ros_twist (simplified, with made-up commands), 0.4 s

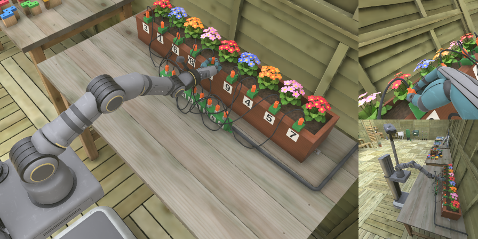R 783 26 170, 80 54 -25, 58 -81 12, 6, tips 19 32 103, 17 51 107, 3 50 105. Base. Camera 56 -599 1035, 40 45 -79, 75 -66 0

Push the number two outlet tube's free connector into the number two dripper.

twist: {linear: {x: 0.001, y: -0.005, z: 0.006}, angular: {x: 0.07, y: 0.07, z: 0.01}}
gripper: {position: 0.000}
thumb: {thumb_x: 0.000, thumb_y: 0.000, thumb_z: 0.000}
index: {index_x: -0.001, index_y: 0.004, index_z: 0.002}
middle: {middle_x: 0.000, middle_y: 0.000, middle_z: 0.000}
cmd_vel: {linear: {x: 0.000, y: 0.000}, angular: {z: 0.000}}
